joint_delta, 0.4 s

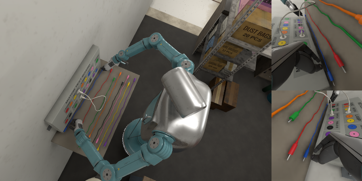R joints 76 43 -115 72 -4 1 38, 591 -266 46, 59 -17 -79, 28 96 0, 2, tips 15 34 124, 16 60 125, 7 43 74. L joints 44 45 -66 75 75 -13 -77, 587 261 44, 70 17 -69, -23 97 0, 2, tips 15 -34 124, 16 -59 126, 7 -43 74. Torso joints 419. Base. Camera 224 421 1346, 3 -42 -91, -92 -37 14

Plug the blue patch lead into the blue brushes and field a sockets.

R452453540395496548487498t500504500i500497500m500500500 L506431520376706495257498t500497500i500503500m499500500 B500500500
